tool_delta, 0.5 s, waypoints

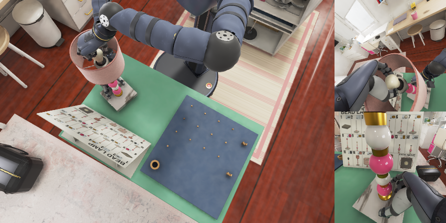R -264 1038 442, 45 81 -38, -64 0 -77, 58, tips 16 -3 124, 15 97 125, 6 43 75, -10 41 66, -22 39 59. L -252 682 431, 0 100 -1, 100 0 7, 37, tips 16 -21 124, 24 -73 125, 6 -73 125, -10 -42 57, -22 -41 51. Base. Camera 1081, 0 95 30, 100 0 0

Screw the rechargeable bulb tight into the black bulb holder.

R491498509500499500498t489503499i498500500m500500500r500500500l500500500 L499497501500501596485t501481495i499510498m500510497r499499499l501501501 B500500500
